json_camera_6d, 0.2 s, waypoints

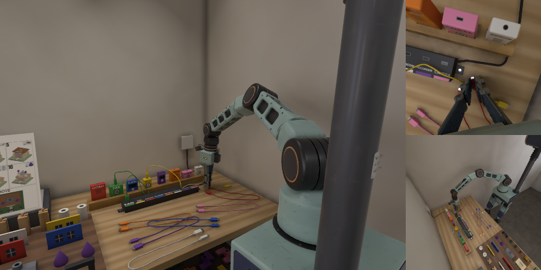R 23 245 1160, -8 96 26, 47 -19 86, 12. Camera 518, 0 -98 -22
{"arm": {"position": [0.023, 0.245, 1.160], "rotation": [-0.882, -0.185, 0.433, 0.465, -0.193, 0.864], "gripper": 0.012}}

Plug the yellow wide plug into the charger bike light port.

{"arm": {"position": [0.032, 0.224, 1.149], "rotation": [-0.898, -0.179, 0.402, 0.433, -0.197, 0.880], "gripper": 0.000}}
